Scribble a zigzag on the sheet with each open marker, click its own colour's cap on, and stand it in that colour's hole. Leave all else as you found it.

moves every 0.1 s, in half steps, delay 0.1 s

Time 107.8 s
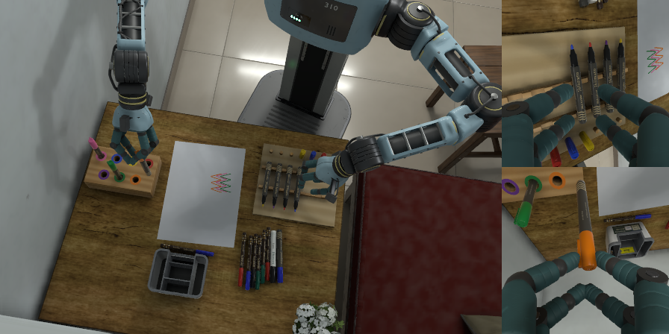C568 R438748360493581442597492476010t518489629i519515631m481504627r481495627e442713468 L549782357458591503412459524023t519519631i519481631m481481631r481519631e643725385

R470540503 L490546501506490492500
R489528504 L490538503
R499514503 L493524504
hold
hold
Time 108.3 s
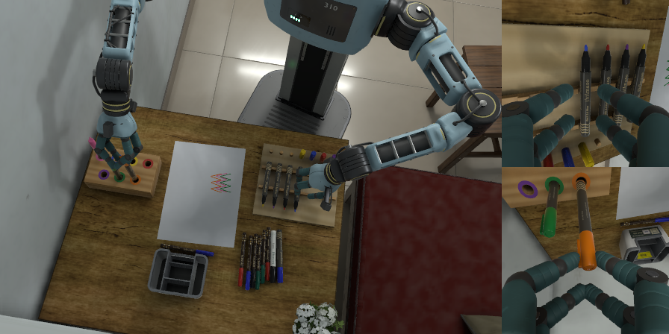C568 R430755360492581442597492476010t518489629i519515631m481504627r481495627e442717468 L548790357463593506408463514023t519519631i519481631m481481631r481519631e638727383

L501500502
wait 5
R503498501
L502500499
hold
hold
L501498502
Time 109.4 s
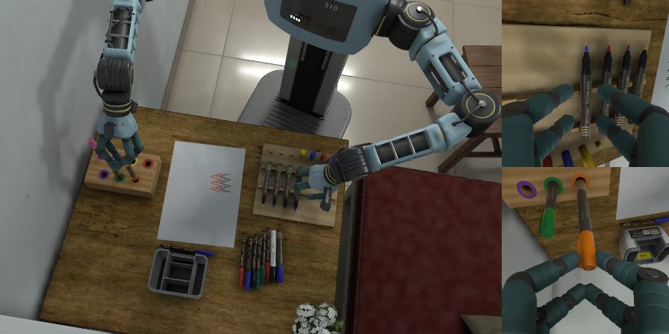C568 R430755359492581442597492476010t518489629i519515631m481504627r481495627e442717468 L548791357463593506408463515023t519519631i519481631m481481631r481519631e638727382

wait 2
R503502503 L501502502t500497499i500504499m500505499r500495499
R503504501 L499508503t500489496i500516494m500517494r500483494
R501510502 L495518504t500495499i500507498m500507498r500493498
R501512502 L489526505t500488495i500518492m500518492r500482492
R501512502 L487532504t500504502i500494503m500493503r500507503
